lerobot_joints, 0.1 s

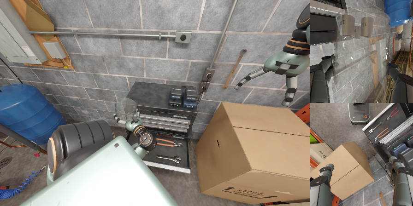R joints 105 -23 11 6 -115 -65, 622 10 1341, 0 0 -100, 0 100 0, 126, tips 0 -75 146, 12 74 147, -12 74 147. L joints -31 4 138 -83 -87 -29, 271 478 1126, 11 99 -4, -97 12 21, 106, tips 0 60 146, 12 -62 147, -12 -63 148. Torso joints 816. Camera 111 61 1583, 51 53 -68, 72 -69 0
{"right_j1.pos": 104.9, "right_j2.pos": -22.9, "right_j3.pos": 11.4, "right_j4.pos": 6.3, "right_j5.pos": -115.2, "right_j6.pos": -65.2, "right_grip.pos": 100, "right_thumb_x.pos": 0.0, "right_thumb_y.pos": -74.9, "right_thumb_z.pos": 145.6, "right_index_x.pos": 11.5, "right_index_y.pos": 73.6, "right_index_z.pos": 146.7, "right_middle_x.pos": -11.5, "right_middle_y.pos": 73.6, "right_middle_z.pos": 146.7, "left_j1.pos": -30.9, "left_j2.pos": 4.0, "left_j3.pos": 137.7, "left_j4.pos": -83.1, "left_j5.pos": -87.4, "left_j6.pos": -28.6, "left_grip.pos": 84, "left_thumb_x.pos": 0.0, "left_thumb_y.pos": 60.3, "left_thumb_z.pos": 146.4, "left_index_x.pos": 11.5, "left_index_y.pos": -61.9, "left_index_z.pos": 147.0, "left_middle_x.pos": -11.5, "left_middle_y.pos": -63.3, "left_middle_z.pos": 148.0, "t1.pos": 815.7}

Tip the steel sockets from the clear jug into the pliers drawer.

{"right_j1.pos": 105.2, "right_j2.pos": -22.9, "right_j3.pos": 10.8, "right_j4.pos": 6.4, "right_j5.pos": -114.8, "right_j6.pos": -65.2, "right_grip.pos": 100, "right_thumb_x.pos": 0.0, "right_thumb_y.pos": -74.9, "right_thumb_z.pos": 145.6, "right_index_x.pos": 11.5, "right_index_y.pos": 73.6, "right_index_z.pos": 146.8, "right_middle_x.pos": -11.5, "right_middle_y.pos": 73.6, "right_middle_z.pos": 146.8, "left_j1.pos": -39.5, "left_j2.pos": -0.8, "left_j3.pos": 135.4, "left_j4.pos": -84.6, "left_j5.pos": -78.5, "left_j6.pos": -26.3, "left_grip.pos": 72, "left_thumb_x.pos": 0.0, "left_thumb_y.pos": 41.2, "left_thumb_z.pos": 147.9, "left_index_x.pos": 11.5, "left_index_y.pos": -43.9, "left_index_z.pos": 149.0, "left_middle_x.pos": -11.5, "left_middle_y.pos": -51.1, "left_middle_z.pos": 150.0, "t1.pos": 815.8}
